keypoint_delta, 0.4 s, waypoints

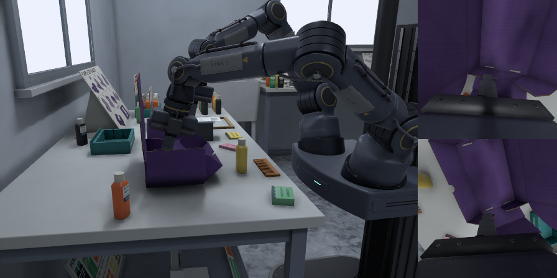R -62 229 1021, -19 98 -9, -98 -19 6, 0. L -114 274 805, -26 96 -5, 95 26 17, 0. Base. Camera 353, 0 27 96, 100 0 0

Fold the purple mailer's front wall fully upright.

R529520521485498517486495508 L499506500500499500500500500 B500500500
